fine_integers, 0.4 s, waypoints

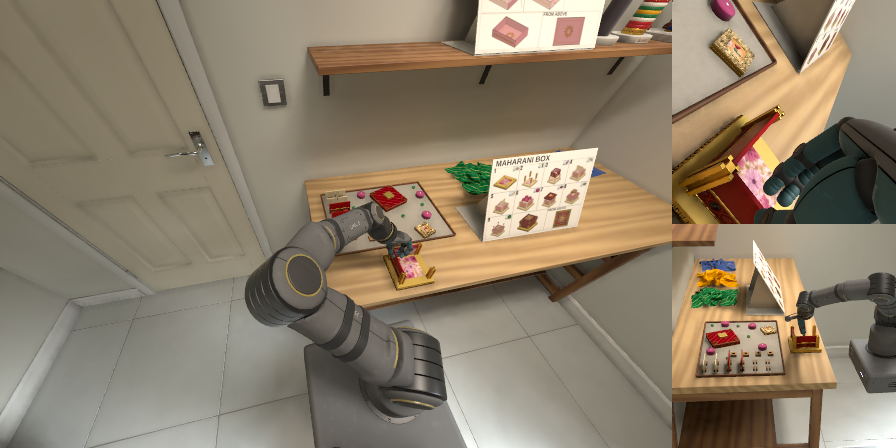R 362 -137 92, -14 -4 -99, 2 -100 4, 11, tips 12 26 104, 17 49 106, 3 50 105. Base. Camera 16 141 681, 65 -15 -75, -23 -97 0
36191,-13722,9160,30931,243,-2251,1087,1192,2600,10395,1745,4879,10551,343,5015,10461,0,0,0

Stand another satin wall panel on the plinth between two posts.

44325,-10068,9891,29899,7755,-1398,2273,1289,2093,10445,1744,5688,10510,344,5671,10473,-2,-7,-1
